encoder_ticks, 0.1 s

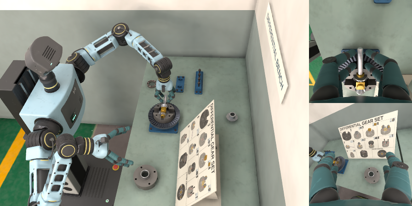R joints 22 63 22 141 -100 83 -44, 435 -248 311, 80 37 -48, 22 -92 -33, 112, tips 19 -66 131, 19 66 131, -19 66 131, -19 -66 131. L joints 111 42 -113 91 -74 81 44, 518 202 93, 0 -2 -100, 100 0 0, 21, tips 19 19 131, 19 -18 130, -19 -18 130, -19 18 130. Torso joints 613. Base. Camera 699 -809 1223, -16 64 -75, 99 14 -8
2303,2761,2301,3652,914,2998,1542,112,19,-66,131,19,66,131,-19,66,131,-19,-66,131,3311,2525,767,3078,1211,2969,2551,21,19,19,131,19,-18,130,-19,-18,130,-19,18,130,613,0,0,2048

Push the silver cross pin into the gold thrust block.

2303,2762,2301,3652,914,2998,1543,112,19,-66,131,19,66,131,-19,66,131,-19,-66,131,3311,2526,768,3079,1211,2969,2551,26,19,21,131,19,-21,131,-19,-21,131,-19,21,131,613,0,0,2048
